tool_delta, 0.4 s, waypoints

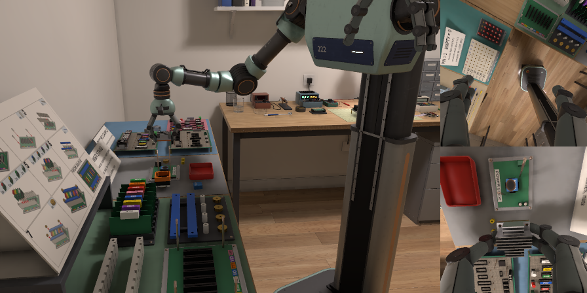R -211 412 1293, 0 100 -1, -100 0 -10, 45, tips 0 -31 145, 12 31 147, -12 31 147. L 271 30 627, 0 100 0, -48 0 88, 126, tips 0 75 145, 12 -74 147, -12 -74 147. Base. Camera 526, 0 33 94, 100 0 0

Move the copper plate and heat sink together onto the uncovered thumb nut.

R479500560500500500485t500514496i500488497m500489498 L500500500 B500500500
